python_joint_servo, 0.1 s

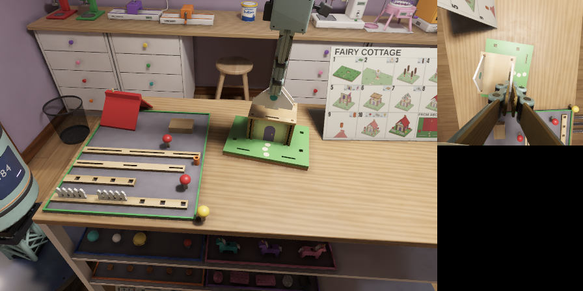R joints -9 45 74 0 62 20, 932 149 219, -2 0 -100, -18 -98 1, 4. Torso joints 50. Camera 806 -521 578, -3 75 -66, 100 6 2
arm.servo_j([-0.163, 0.781, 1.299, 0.001, 1.086, 0.347])
arm.gripper.move(0.004)
torso.move(0.050)

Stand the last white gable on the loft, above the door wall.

arm.servo_j([-0.165, 0.784, 1.313, -0.001, 1.047, 0.355])
arm.gripper.move(0.000)
